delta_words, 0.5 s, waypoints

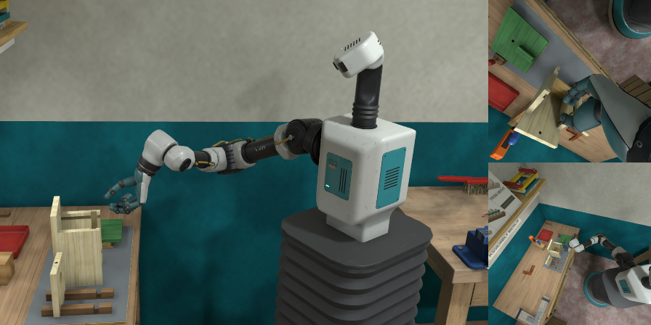R -350 717 1502, -90 38 -21, 37 92 9, 20, tips 14 30 124, 23 64 125, 7 65 125, -10 40 66, -21 39 60. Base. Camera 954, 2 36 93, 100 -4 0

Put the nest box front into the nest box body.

R left 12 down 7 near 3 tipaway 0 close 1t500500500i500500500m500500500r500500500l500500500 B563464496
